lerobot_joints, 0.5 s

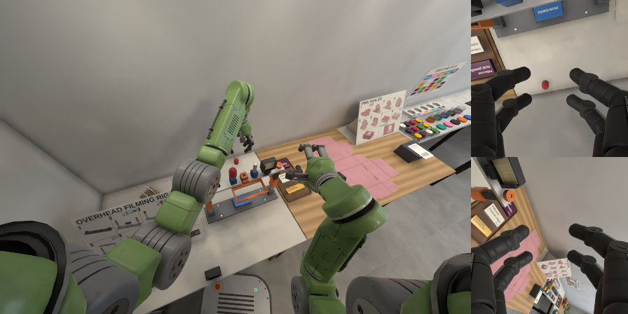R joints -1 -15 30 148 133 129 133, 459 -196 1250, 87 -1 -50, 50 2 87, 45, tips 18 -31 147, 18 31 147, -18 31 147, -18 -30 147. L joints -18 32 55 24 121 146 60, 610 25 1124, -1 0 -100, -19 98 0, 45, tips 18 31 147, 18 -30 147, -18 -30 146, -18 30 146. Torso joints 825. Base. Camera 110 6 1667, 63 4 -77, 7 -100 0
{"right_j1.pos": -0.8, "right_j2.pos": -15.5, "right_j3.pos": 30.1, "right_j4.pos": 148.0, "right_j5.pos": 132.8, "right_j6.pos": 128.6, "right_j7.pos": 132.8, "right_grip.pos": 36, "right_thumb_x.pos": 18.5, "right_thumb_y.pos": -30.6, "right_thumb_z.pos": 146.7, "right_index_x.pos": 18.4, "right_index_y.pos": 30.7, "right_index_z.pos": 146.9, "right_middle_x.pos": -18.4, "right_middle_y.pos": 30.6, "right_middle_z.pos": 147.0, "right_ring_x.pos": -18.4, "right_ring_y.pos": -30.2, "right_ring_z.pos": 146.6, "left_j1.pos": -18.2, "left_j2.pos": 32.4, "left_j3.pos": 55.2, "left_j4.pos": 24.1, "left_j5.pos": 121.1, "left_j6.pos": 146.2, "left_j7.pos": 60.3, "left_grip.pos": 35, "left_thumb_x.pos": 18.3, "left_thumb_y.pos": 30.7, "left_thumb_z.pos": 146.9, "left_index_x.pos": 18.4, "left_index_y.pos": -30.0, "left_index_z.pos": 146.6, "left_middle_x.pos": -18.4, "left_middle_y.pos": -30.3, "left_middle_z.pos": 146.5, "left_ring_x.pos": -18.4, "left_ring_y.pos": 30.4, "left_ring_z.pos": 146.4, "t1.pos": 825.2, "forward.pos": 0.0, "left.pos": 0.0, "turn_left.pos": 0.0}

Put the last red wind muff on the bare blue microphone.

{"right_j1.pos": -0.7, "right_j2.pos": -16.0, "right_j3.pos": 30.3, "right_j4.pos": 148.7, "right_j5.pos": 132.7, "right_j6.pos": 128.8, "right_j7.pos": 132.7, "right_grip.pos": 36, "right_thumb_x.pos": 18.5, "right_thumb_y.pos": -30.1, "right_thumb_z.pos": 146.7, "right_index_x.pos": 18.4, "right_index_y.pos": 30.8, "right_index_z.pos": 146.9, "right_middle_x.pos": -18.4, "right_middle_y.pos": 31.0, "right_middle_z.pos": 146.9, "right_ring_x.pos": -18.4, "right_ring_y.pos": -30.3, "right_ring_z.pos": 146.5, "left_j1.pos": -18.4, "left_j2.pos": 31.3, "left_j3.pos": 56.6, "left_j4.pos": 24.2, "left_j5.pos": 120.6, "left_j6.pos": 146.8, "left_j7.pos": 60.0, "left_grip.pos": 36, "left_thumb_x.pos": 18.3, "left_thumb_y.pos": 30.0, "left_thumb_z.pos": 146.8, "left_index_x.pos": 18.4, "left_index_y.pos": -30.2, "left_index_z.pos": 146.6, "left_middle_x.pos": -18.4, "left_middle_y.pos": -30.0, "left_middle_z.pos": 147.2, "left_ring_x.pos": -18.4, "left_ring_y.pos": 30.0, "left_ring_z.pos": 147.1, "t1.pos": 825.2, "forward.pos": 92.7, "left.pos": 17.3, "turn_left.pos": -13.2}
